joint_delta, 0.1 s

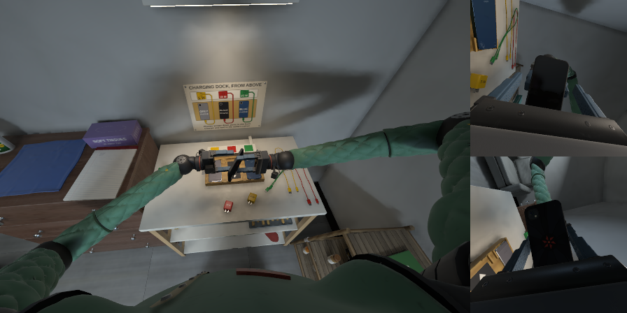R joints 75 54 -119 114 -152 -37 -62, 578 -74 1020, 0 100 0, 0 0 100, 76. L joints 24 38 -51 111 -54 38 7, 603 -40 1018, 0 -100 0, 0 0 100, 102. Torso joints 856. Base. Head -6 50. Camera 140 -10 1611, 63 -7 -77, -10 -99 0

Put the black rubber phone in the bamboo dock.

R492524501501515490511490 L492526515508512515490500 B500500500
